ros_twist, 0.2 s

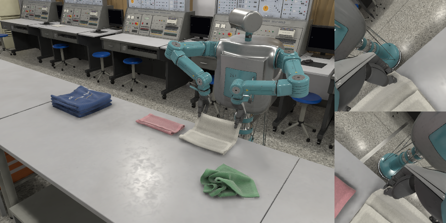R 413 -105 877, 45 0 -89, -89 2 -45, 0, tips 14 38 125, 22 47 125, 4 47 126. L 415 122 877, 45 -1 -89, 89 -1 45, 0, tips 15 -39 125, 22 -51 126, 4 -49 125. Base. Camera 1721 642 1598, -72 -55 -42, -60 80 0

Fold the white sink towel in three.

right_twist: {linear: {x: 0.038, y: 0.000, z: 0.021}, angular: {x: -0.01, y: 0.27, z: 0.00}}
right_gripper: {position: 0.000}
right_thumb: {thumb_x: 0.000, thumb_y: 0.000, thumb_z: 0.000}
right_index: {index_x: 0.000, index_y: 0.000, index_z: 0.000}
right_middle: {middle_x: 0.000, middle_y: 0.000, middle_z: 0.000}
left_twist: {linear: {x: 0.037, y: 0.001, z: 0.024}, angular: {x: 0.01, y: 0.25, z: 0.02}}
left_gripper: {position: 0.000}
left_thumb: {thumb_x: 0.000, thumb_y: 0.000, thumb_z: 0.000}
left_index: {index_x: 0.000, index_y: 0.000, index_z: 0.000}
left_middle: {middle_x: 0.000, middle_y: 0.000, middle_z: 0.000}
cmd_vel: {linear: {x: 0.000, y: 0.000}, angular: {z: 0.00}}
